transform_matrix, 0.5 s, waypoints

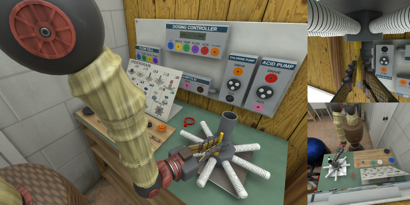R 521 -378 146, 82 -57 -1, 57 82 0, 8. Base. Camera 113 -348 571, 73 39 -56, 45 -89 -3
matrix: -0.011 0.575 0.818 0.521 0.006 0.818 -0.575 -0.378 -1.000 -0.001 -0.012 0.146; gripper: 0.008
base: 0.000 0.000 0.000

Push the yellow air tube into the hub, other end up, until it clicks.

matrix: -0.011 0.574 0.818 0.520 0.005 0.819 -0.574 -0.377 -1.000 -0.002 -0.012 0.146; gripper: 0.000
